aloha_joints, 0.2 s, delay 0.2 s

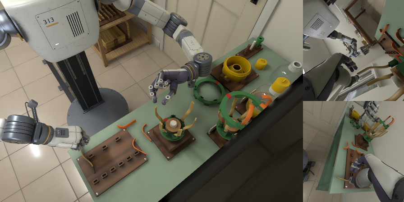R joints 42 60 -46 121 82 -65 -19, 450 -183 82, 2 0 -100, 38 92 1, 17, tips 15 31 124, 24 63 125, 6 63 126, -10 40 66, -22 39 60. L joints 37 46 -33 93 -39 69 15, 544 124 207, 55 -83 -1, 83 55 -2, 17, tips 15 -31 125, 24 -62 125, 6 -63 125, -10 -40 66, -21 -39 59. Torso joints 635. Base. Camera 836 -132 812, -43 32 -85, 60 80 0
[0.652, 0.799, -0.575, 1.615, -0.676, 1.206, 0.257, 0.17, 0.015, -0.031, 0.125, 0.024, -0.062, 0.125, 0.006, -0.063, 0.125, -0.010, -0.040, 0.066, -0.021, -0.039, 0.059, 0.741, 1.054, -0.806, 2.109, 1.434, -1.135, -0.340, 0.18, 0.015, 0.031, 0.124, 0.024, 0.063, 0.125, 0.006, 0.063, 0.126, -0.010, 0.040, 0.066, -0.022, 0.039, 0.060, 0.635, 0.000, 0.000, 0.000]

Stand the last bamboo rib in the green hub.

[0.652, 0.799, -0.576, 1.615, -0.677, 1.206, 0.257, 0.18, 0.015, -0.031, 0.125, 0.024, -0.063, 0.125, 0.007, -0.063, 0.125, -0.010, -0.040, 0.066, -0.021, -0.039, 0.059, 0.632, 1.135, -0.809, 2.168, 1.408, -0.994, -0.568, 0.18, 0.015, 0.031, 0.124, 0.024, 0.063, 0.125, 0.006, 0.063, 0.126, -0.010, 0.040, 0.066, -0.021, 0.039, 0.059, 0.635, 0.000, 0.000, 0.000]
